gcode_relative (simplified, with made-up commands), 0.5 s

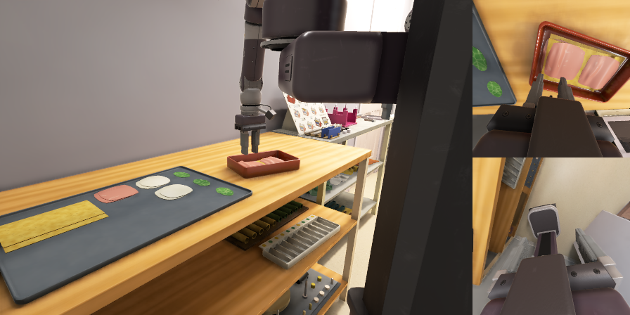R 321 -139 1098, 0 0 -100, 0 -100 0, 94. L 499 266 944, 0 -1 -100, 59 -81 1, 32. Base. Camera -437 267 1195, 96 5 -29, 5 -100 2

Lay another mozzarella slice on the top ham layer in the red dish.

T2 G91 G1 X-79.2 Y84.4 Z-3.0 A-0.1 B-0.2 C6.5 S31.6
